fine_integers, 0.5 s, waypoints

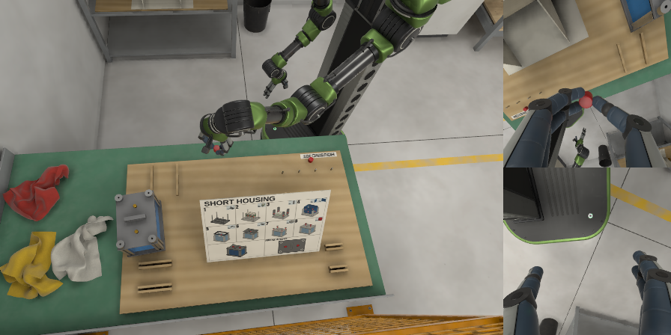R 129 -222 548, 0 0 -100, 100 0 0, 126, tips 0 -75 146, 12 74 147, -12 74 147. L 758 222 1153, 0 0 -100, 58 -81 0, 11, tips 0 15 145, 12 -12 147, -12 -14 146. Base. Camera 967 662 2075, -27 -32 -91, -85 53 7
12890,-22247,54820,-22198,-22212,-23,12610,0,-7488,14558,1151,7371,14671,-1152,7370,14671,75794,22173,115271,29898,9578,52,1105,0,1529,14486,1152,-1181,14652,-1152,-1391,14589,0,0,0

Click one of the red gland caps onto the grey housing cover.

12884,-22239,54823,-22208,-22219,-1,12610,0,-7483,14560,1152,7360,14675,-1151,7360,14675,75819,22229,115248,29888,9578,46,0,0,856,14282,1152,-496,14365,-1152,-796,14389,9864,-6503,1221
